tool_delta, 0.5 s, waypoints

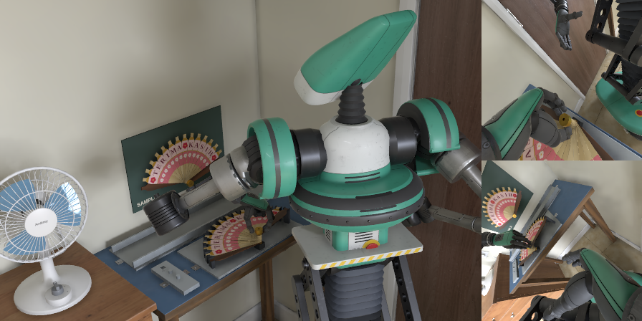R 289 907 1384, -91 23 -35, -19 53 83, 96, tips 15 -12 123, 21 106 124, 4 106 125, -13 107 122, -28 104 102. L 4 939 1492, -1 100 -1, -98 -1 -22, 30, tips 15 -24 124, 24 -69 125, 6 -69 125, -10 -40 63, -22 -39 56. Base. Camera 1015, -2 42 91, 100 6 0

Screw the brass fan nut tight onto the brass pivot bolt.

Ri500500500r500500500 L500500501501501385501t500500500i500500500m500500500r500500502l501500503 B500500500
